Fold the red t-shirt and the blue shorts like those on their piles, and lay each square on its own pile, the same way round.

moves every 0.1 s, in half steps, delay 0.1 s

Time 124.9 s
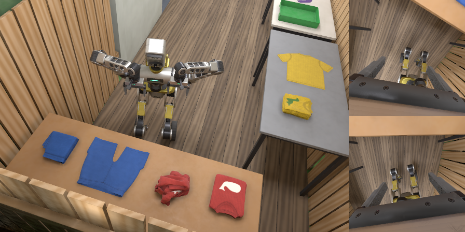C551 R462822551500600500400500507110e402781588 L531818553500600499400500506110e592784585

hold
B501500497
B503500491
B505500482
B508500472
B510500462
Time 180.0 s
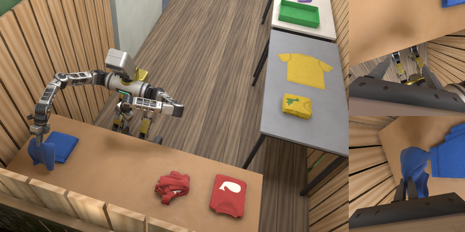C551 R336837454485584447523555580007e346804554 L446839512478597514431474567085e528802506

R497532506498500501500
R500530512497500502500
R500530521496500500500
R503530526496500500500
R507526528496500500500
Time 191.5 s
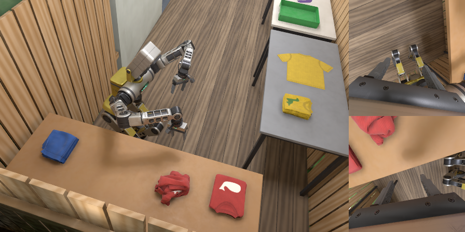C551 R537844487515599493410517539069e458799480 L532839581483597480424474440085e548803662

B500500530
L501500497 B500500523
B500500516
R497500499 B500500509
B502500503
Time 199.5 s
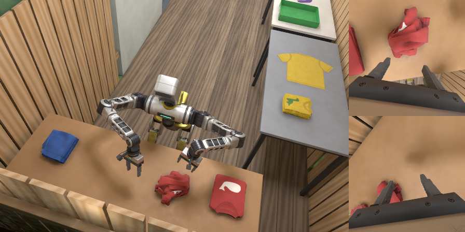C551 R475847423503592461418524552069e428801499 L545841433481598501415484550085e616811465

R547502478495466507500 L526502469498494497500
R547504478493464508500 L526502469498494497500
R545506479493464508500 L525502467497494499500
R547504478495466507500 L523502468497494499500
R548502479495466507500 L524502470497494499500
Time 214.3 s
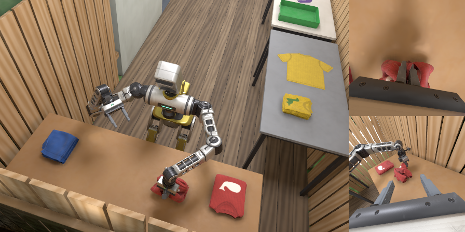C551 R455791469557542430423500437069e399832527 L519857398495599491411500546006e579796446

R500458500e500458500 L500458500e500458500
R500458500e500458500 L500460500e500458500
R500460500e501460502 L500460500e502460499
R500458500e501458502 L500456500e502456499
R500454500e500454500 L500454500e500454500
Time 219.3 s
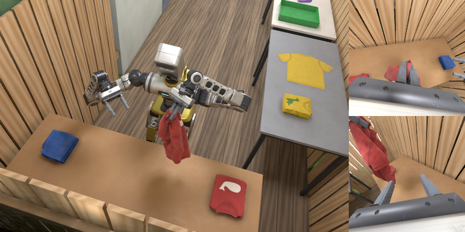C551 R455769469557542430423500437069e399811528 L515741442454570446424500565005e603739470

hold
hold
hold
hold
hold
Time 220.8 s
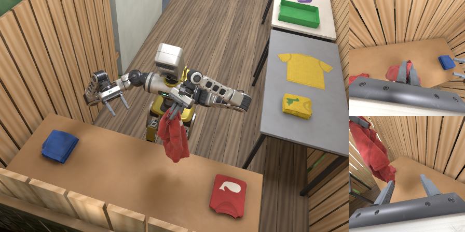C551 R455769469557542430423500437069e399811528 L515741442454570446424500565005e603739470

hold
hold
hold
hold
hold
hold
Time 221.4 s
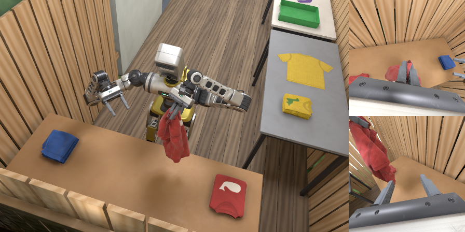C551 R455769469557542430423500437069e399811528 L515741442454570446424500565005e603739470

hold
hold
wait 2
R500502496510502490500 L500504504500504500500
R498506489522502478497 L501510509500508500500
R499508487527502475500 L499514510500508500500
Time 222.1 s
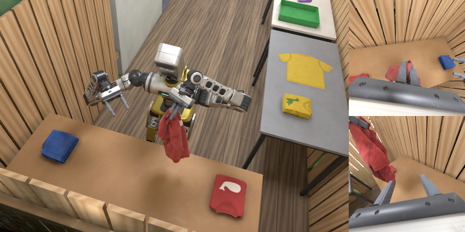C551 R455769468558542431422504437069e399811527 L515742442453570446425500566005e603740470

R499508487527504475500 L499514510500508500500
R500506488527504475500 L499514510502510499500
R500506488525504476500 L499514510502510499500
R500506488525504476500 L499512510500510500500e513506502
R500506488526504473497 L500512512500510500500
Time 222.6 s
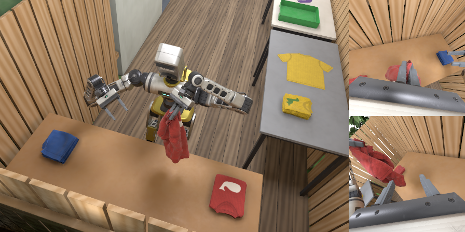C551 R455771465566544440425537445066e400811525 L515745445450571451430500571005e605742469

R501506490526504473500 L500512512500510500500
R501508490525504476500 L501514509500510500500
R501508490525504476500 L501514509500508500500
R501506490525504476497 L499514510502508499500
R502506492527502475500 L498512513502510499500
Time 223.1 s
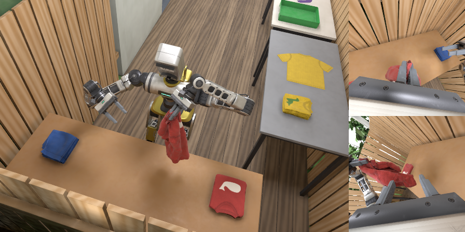C551 R456773462575541448437568462060e402813524 L515749448445571455437500577005e609745469

R502506492527502475500 L499512510500510500500
R502506492530502480500 L501514509500508500500
R502506492531502487497 L500514512500508500500
R503506494534500487500 L500512512500510500500
R503506494534498487500 L500512512500510500500
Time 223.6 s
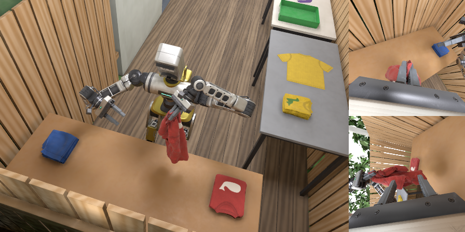C551 R456774460581539457450585482057e402813523 L515753450443571459442500582005e610747469

R504508491534498487500 L499514510501508502500
R504508491534500487497 L499514510500508500500
R505506493534500487500 L499514510500508500500
R503506494534500487500 L500512512500508500500
R505506493534498487500 L500512512500508500500
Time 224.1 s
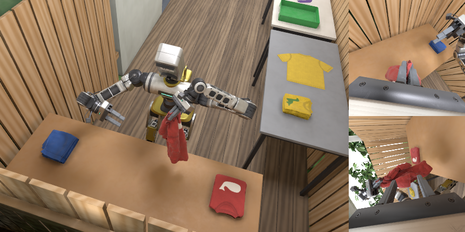C551 R457776458587541471461591511054e404810518 L515756453439571464449500586005e612750468

R506506494534498487497 L499512510500510500500
R506508494534498487500 L499514510502510499500
R506506494534500487500 L500514512502508499500
R507506496534500487500 L500512512500508500500
R508506498533498490500 L501512509500508500500
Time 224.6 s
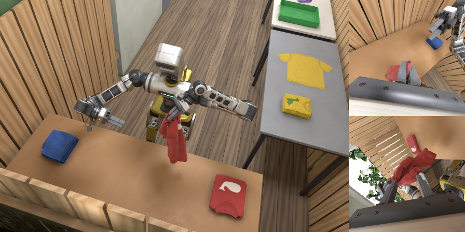C551 R459778456592537485471587540051e405810514 L514760456437571469455500589005e614752467

R510508497536498495500 L501512509500508500500
R510506497537496500497 L501512509500508500500
R510506497536494502500 L501510509500508500500
R510506497536496502500 L501512509500508500500
R511508498538496501500 L501512509500508500500
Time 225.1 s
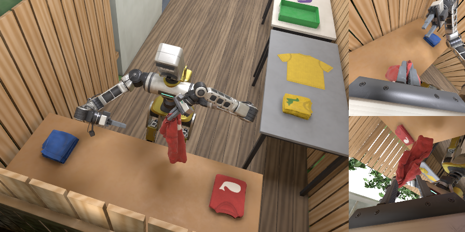C551 R461780455593536500473570566048e408807510 L515763458435571473461500592005e615755467

R512508497539494503500 L499510510500508500500e507504505
R513506495537494504500 L501510509500506500500
R513506495536496502500 L502512508500506500500
R512506497538496501500 L501512509500508500500
R514506496539496503497 L501510509500508500500
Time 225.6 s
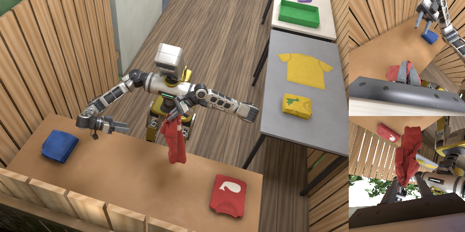C551 R464782454592536517468542585048e411804504 L515766461433571477467500594005e617757468

R514506496539496503500 L501510509500508500500
R516508495536494502500 L501512509500508500500
R516508495536494502500e515490482 L502512508500506500500
R514506496534496503500e511490487 L501510506500506500500
R508502498522498501500
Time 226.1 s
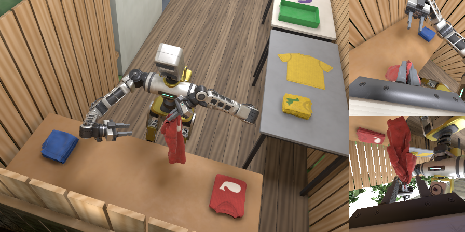C551 R468784453590529533463509592045e416802499 L515769463432571481473500596005e618759468

L499502503
R500500500
R500500500500500500500
hold
hold
hold
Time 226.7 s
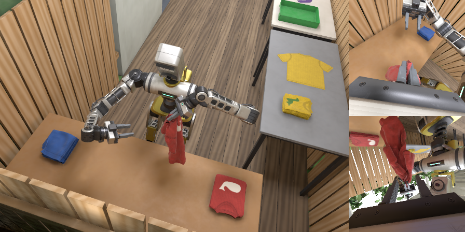C551 R469784453589526537462500592045e417801497 L515770464432571482474500597005e619760468

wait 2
R524504509499500498497
R547506521501498497500
R558508524
R557508523
R557508523501500497500
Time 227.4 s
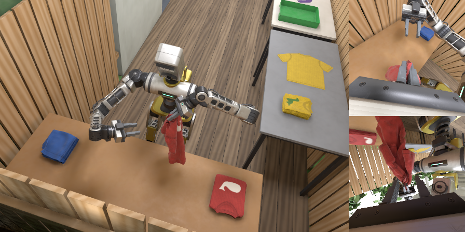C551 R481785457589525538461500592042e418806499 L515770464432571482474500597005e619760468

R555508524502498496500
R555508524
R557508523501498497497
R557508523
R557508523501498497500
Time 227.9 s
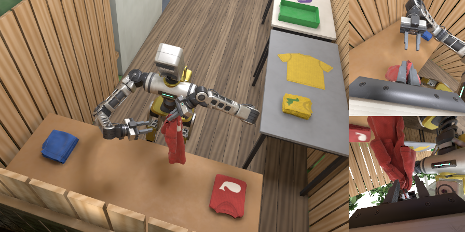C551 R494787463589522539460500591039e420811499 L515770464432571482474500597005e619760468

R555508524
R551508521501500497500
R532504512502500499500
hold
R500500500
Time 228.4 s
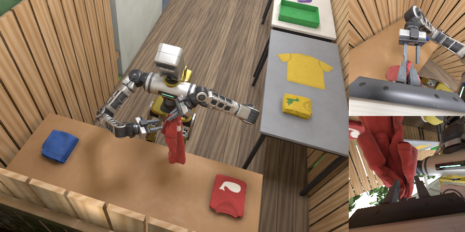C551 R506789468589521540459500591039e423815498 L515770464432571482474500597005e619760468

hold
R501500502
R516500507
R529500514
R535500517
R532502516
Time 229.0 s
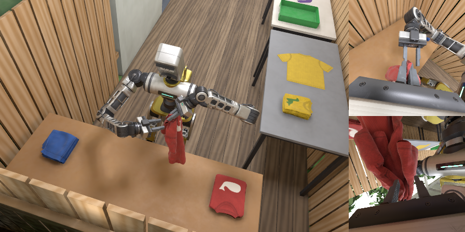C551 R510789470589521540459500591039e425815497 L515770464432571482474500597005e619760468

R528502512
R524500509500500500503
R518500508
R510500506
R504500502499500498497
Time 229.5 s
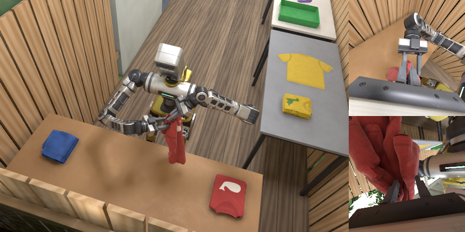C551 R517789473589521540459500591042e427816496 L515770464432571482474500597005e619760468

hold
hold
R500500500500500500490
R500500500500500500490
hold
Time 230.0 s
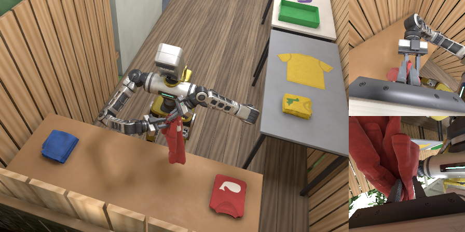C551 R517789473589521540459501591029e427816496 L515770464432571482474500597005e619760468

hold
R500500500500500500490
R500500500500500500490
hold
hold
R500500500500500500490
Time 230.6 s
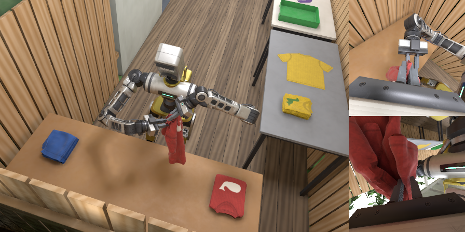C551 R517789473589521540459501591019e427816496 L515770464432571482474500597005e619760468

hold
hold
hold
R500500500500500500495
hold
hold
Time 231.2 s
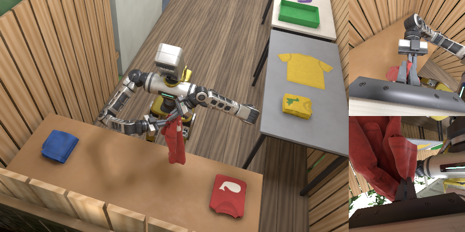C551 R517789473589521540459501591004e427816496 L515770464432571482474500597005e619760468

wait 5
R491486496497506511500 L513504502501502502500
R483470494493510520500 L524508502499502503500
R480466493491512524500 L527510503498502504500
R484470493492512523500 L524510505499502503500
R487474494492512523500 L518506503500502504500
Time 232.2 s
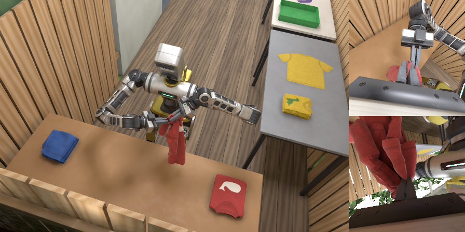C551 R514784472588535533465500594004e422805494 L519772464430569482475500597005e624764471

R491478496492512523500 L514502501499500505520
R494484497496510516500 L509500499
R495488499497506511500 L505500501499500503527
R496488498497506506500 L503500501
R496486498499506505500 L504496500501500502503
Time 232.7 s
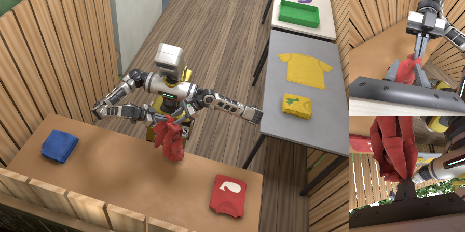C551 R512779471584549524473500596004e421796493 L522772464427566481475500597050e627767473

R494480497499508510500 L511492496510494506500
R487474494497514515500 L521488488518486508503
R482468492497516518500 L532486484521484509500
R477464492497516515500 L537482481522484510504
R476462491497516515500 L536484479522482510500
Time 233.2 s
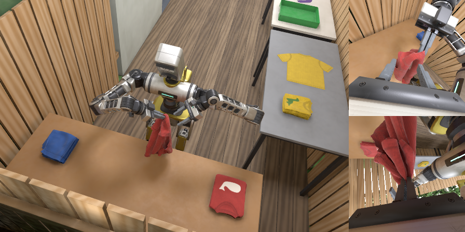C551 R509773470580559514483499598004e419787494 L527770462425564483468488594056e630770476

R478462490496516516500 L534490478522482510500
R480464489493518516500 L527496482524484509500
R481468490490520515500 L522500485528484509500
R481470490487520514500 L520504486528484509500
R482470489485520513500 L520506486528484509500
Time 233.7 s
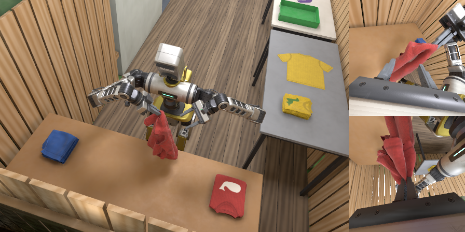C551 R502763467570571496501504600004e418771497 L535768457422560486455461581060e636776482

R482472489485522513500 L518508487528482509500
R482472489486522515500 L515510487528482509500
R482472489487520514500 L514512488528484509500
R485472490486520512500 L515514487529484511500
R485474490485522513500 L514514488528484509500
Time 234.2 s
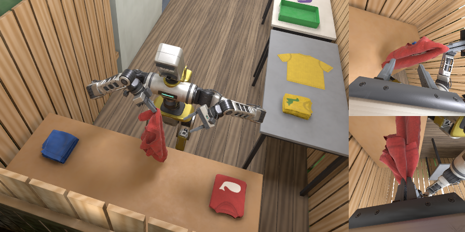C551 R498756464559577476516517597004e418763500 L540770454419557488449440562060e638779486

R485474490486522515500 L512514489530484508500
R483474491486522515500 L510516490530482508500
R486478492486520512500 L509516488527484510500
R494486497491512508500 L506510494516490507500
R497494499 L502502496505496501500
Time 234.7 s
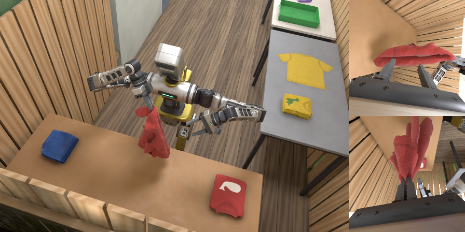C551 R494749462542579456532533589004e420753504 L543774450415553491448422535060e640783490

hold
hold
R500500500
R497496499498502501500 L500502500504498502500
R494488497492510507500 L502508496515492505500
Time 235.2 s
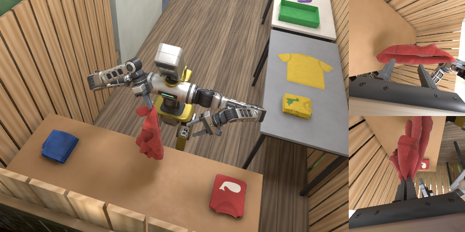C551 R494749461540579454533534588004e420752504 L543775450415552490448421532060e640783491

R488482495488516511500 L504514491526486508500
R488478495489514513500 L506518490532486507500
R485478495491510512500 L503518489532488507497
R484478493490508510500 L502520487532488507500
R485478495490508510500 L501522490533488509500
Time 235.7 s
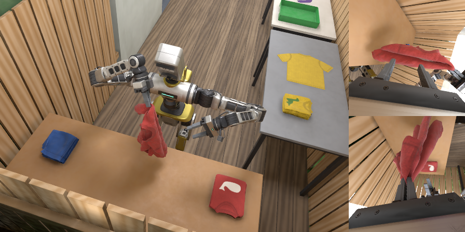C551 R490743460527578444538545581004e422746507 L544779448413548493451413505057e641784493

R486478496491508512500 L501522490535490508500
R486478496491508512500 L503524489534490506497
R485480495490508510500 L502526487532488507500
R485480495492508509500e505480516 L501524490532488507500
R488482495492508509500e505476520 L499524491532488507500
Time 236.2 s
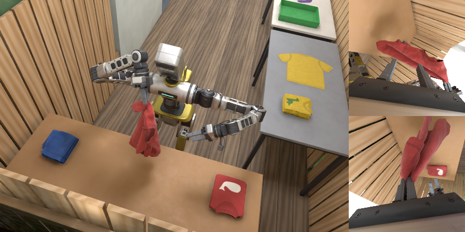C551 R487738459516575436538555574004e424742509 L544785445410544498458412476054e642785494

R489482497490508510500e506478522 L498526489532490507497
R492486498490508510500e505480520 L498526489532490507500
R492490498490508510500e506482518 L499524491532488507500
R495492499491508512500 L499522491533488509500
R497494499493506508500 L498522492534490506500
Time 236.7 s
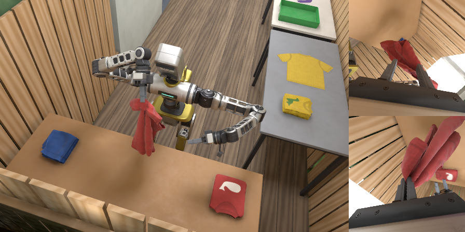C551 R484734458504571429538565567004e425736515 L544791442407537501468422447051e642786494

R500498500496502505500 L497522490534490503500
L495522491536492502497
L492520493536492502500
L491520496538492501500
L491520496537492500500
